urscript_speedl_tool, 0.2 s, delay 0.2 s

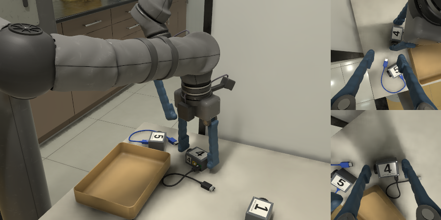R 76 445 658, 6 100 7, 69 1 -73, 78. L 38 371 743, 30 90 -31, -73 0 -69, 58. Camera 476, 0 45 89, 100 1 0

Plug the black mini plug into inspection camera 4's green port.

speedl(in_tool([0.000, 0.000, 0.000, 0.00, 0.00, 0.02]), a=5) # right
rq_move(94) # right
speedl(in_tool([0.000, 0.000, 0.000, 0.00, 0.00, 0.00]), a=5) # left
rq_move(136) # left
